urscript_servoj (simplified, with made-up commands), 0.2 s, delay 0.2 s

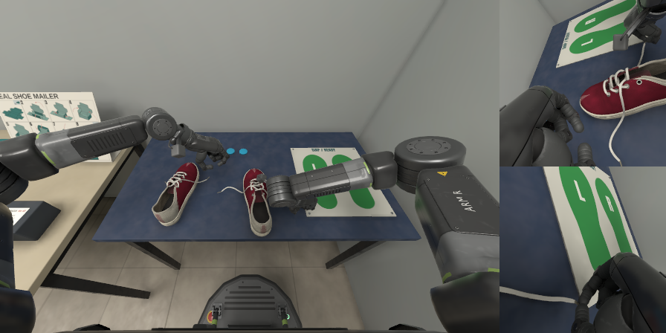R joints 86 27 -115 112 58 -104 137, 384 -183 30, -18 -16 -97, 64 -77 1, 0, tips 17 39 107, 19 52 109, 7 45 64, -10 42 57, -22 41 52. L joints 92 49 -94 102 100 -49 -12, 474 117 166, -8 -4 -100, -47 88 0, 6, tips 17 -32 107, 18 -62 108, 6 -44 74, -10 -40 67, -21 -39 59. Torso joints 275. Base. Head 0 46. Camera 100 1 602, 66 0 -76, 0 -100 0
right: servoj([1.5010, 0.4755, -2.0090, 1.9625, 1.0089, -1.8126, 2.3880])
right: rq_move(255)
right: set_thumb([0.017, 0.039, 0.107])
right: set_index([0.019, 0.052, 0.109])
right: set_middle([0.007, 0.045, 0.064])
right: set_ring([-0.010, 0.042, 0.057])
right: set_little([-0.022, 0.041, 0.052])
left: servoj([1.6016, 0.8493, -1.6449, 1.7848, 1.7448, -0.8567, -0.2052])
left: rq_move(240)
left: set_thumb([0.017, -0.032, 0.107])
left: set_index([0.018, -0.062, 0.108])
left: set_middle([0.006, -0.044, 0.074])
left: set_ring([-0.010, -0.040, 0.067])
left: set_little([-0.021, -0.039, 0.059])
set_torso([0.275])
set_base([0.000, 0.000, 0.0000])
set_head([-0.0006, 0.8000])

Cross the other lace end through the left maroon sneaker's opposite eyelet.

right: servoj([1.4238, 0.4919, -1.9969, 1.9992, 0.9616, -1.8026, 2.6920])
right: set_thumb([0.018, 0.045, 0.104])
right: set_index([0.020, 0.047, 0.106])
right: set_ring([-0.011, 0.042, 0.058])
right: set_little([-0.021, 0.041, 0.053])
left: rq_move(241)
left: set_thumb([0.017, -0.033, 0.106])
set_base([0.000, 0.000, -0.0003])
